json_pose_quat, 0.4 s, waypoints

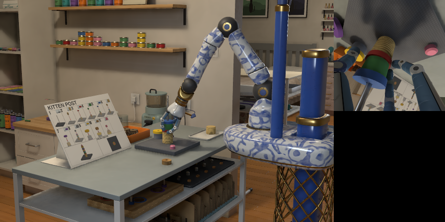R 502 148 99, 43 12 -89, -27 96 0, 55, tips 0 -76 146, 13 8 147, -13 7 147. Base. Camera -749 1999 620, 55 -81 -19, -83 -56 0
{"arm": {"position": [0.502, 0.148, 0.099], "rotation": [0.229, -0.132, 0.964, 0.031], "gripper": 0.055, "thumb": [0.000, -0.076, 0.146], "index": [0.013, 0.008, 0.147], "middle": [-0.013, 0.007, 0.147]}, "base": [0.000, 0.000, 0.000]}

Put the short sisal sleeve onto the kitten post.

{"arm": {"position": [0.454, 0.133, 0.115], "rotation": [0.230, -0.131, 0.964, 0.033], "thumb": [0.000, -0.077, 0.146], "index": [0.012, 0.008, 0.147], "middle": [-0.014, 0.008, 0.148]}}
